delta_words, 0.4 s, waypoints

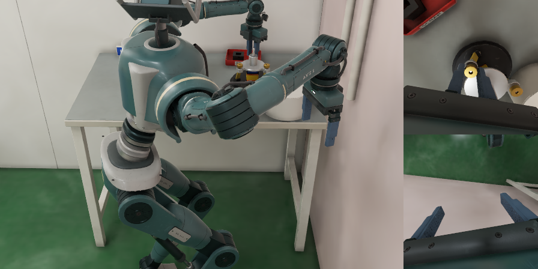R 274 662 970, 0 100 0, -29 0 96, 110. L 195 854 1805, -1 100 1, 65 1 -76, 25. Base. Camera 977, -1 57 82, 100 2 0

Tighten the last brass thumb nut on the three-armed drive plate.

R right 0 L right 2 away 2 ccw 43 open 11 B500500500
